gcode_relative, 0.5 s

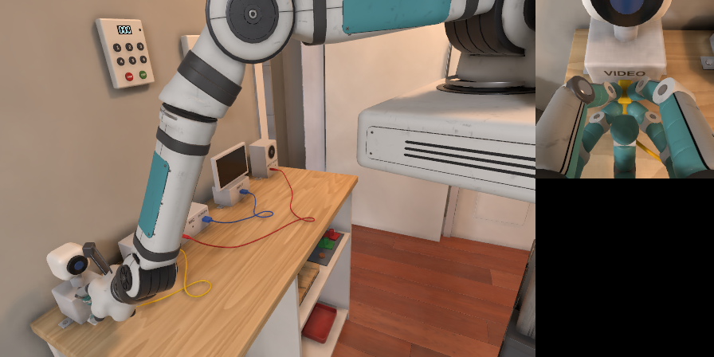R 588 498 45, 77 21 -60, -31 -70 -64, 18, tips 0 -18 147, 17 -6 147, 4 10 147, 13 -17 94, -11 0 147. Base. Camera -38 570 512, 67 -63 -39, -71 -70 -9

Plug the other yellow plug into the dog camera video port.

G91 G1 X-17.1 Y-4.3 Z-2.8 A0.0 B0.0 C0.0 S17.6
M100 (middle) 1.6 -8.3 -3.5
M100 (little) 8.3 -4.2 -3.8
M100 (base) 1.0 0.3 -0.1
